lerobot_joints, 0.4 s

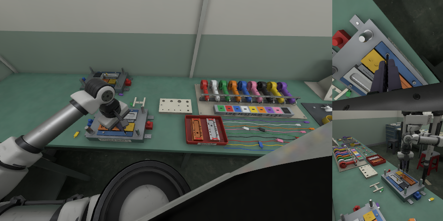R joints -77 91 81 136 83 95 85, 569 53 106, 0 -1 -100, -60 80 -1, 4. Torso joints 601. Base. Head -22 52. Camera 239 -28 585, 57 -23 -79, -38 -93 0
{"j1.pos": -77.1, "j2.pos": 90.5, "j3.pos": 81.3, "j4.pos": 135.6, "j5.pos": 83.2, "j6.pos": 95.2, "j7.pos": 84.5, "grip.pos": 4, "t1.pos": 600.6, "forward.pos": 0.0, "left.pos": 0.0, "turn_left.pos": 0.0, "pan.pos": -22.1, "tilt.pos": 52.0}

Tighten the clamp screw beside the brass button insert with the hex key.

{"j1.pos": -76.8, "j2.pos": 88.9, "j3.pos": 80.9, "j4.pos": 135.5, "j5.pos": 83.9, "j6.pos": 96.7, "j7.pos": 103.1, "grip.pos": 0, "t1.pos": 601.2, "forward.pos": -0.1, "left.pos": 0.1, "turn_left.pos": 0.0, "pan.pos": -22.1, "tilt.pos": 52.0}
